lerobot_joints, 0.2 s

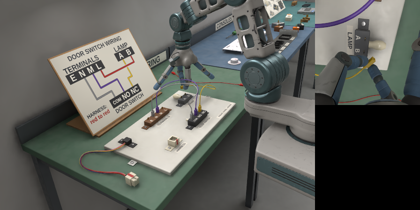R joints -8 12 14 110 0 57 26, 578 0 74, -1 0 -100, 87 -50 -1, 6, tips 0 -11 157, 121 0 141, 0 14 157, -121 0 141. Torso joints 557. Base. Camera -187 862 601, 65 -60 -47, -70 -71 -8
{"j1.pos": -8.4, "j2.pos": 12.2, "j3.pos": 14.0, "j4.pos": 109.8, "j5.pos": 0.2, "j6.pos": 56.6, "j7.pos": 25.8, "grip.pos": 4, "thumb_x.pos": 0.0, "thumb_y.pos": -11.0, "thumb_z.pos": 157.1, "index_x.pos": 121.2, "index_y.pos": 0.0, "index_z.pos": 140.7, "middle_x.pos": 0.0, "middle_y.pos": 14.2, "middle_z.pos": 156.7, "ring_x.pos": -121.3, "ring_y.pos": 0.0, "ring_z.pos": 140.7, "t1.pos": 557.0, "forward.pos": 0.0, "left.pos": 0.0, "turn_left.pos": 0.0}

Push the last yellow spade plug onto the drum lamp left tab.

{"j1.pos": -8.2, "j2.pos": 10.6, "j3.pos": 13.1, "j4.pos": 112.1, "j5.pos": -0.6, "j6.pos": 55.3, "j7.pos": 19.8, "grip.pos": 3, "thumb_x.pos": 0.0, "thumb_y.pos": -9.9, "thumb_z.pos": 156.2, "index_x.pos": 122.0, "index_y.pos": 0.0, "index_z.pos": 140.2, "middle_x.pos": 0.0, "middle_y.pos": 12.8, "middle_z.pos": 155.9, "ring_x.pos": -121.9, "ring_y.pos": 0.0, "ring_z.pos": 140.2, "t1.pos": 557.0, "forward.pos": 0.0, "left.pos": 0.0, "turn_left.pos": 0.0}
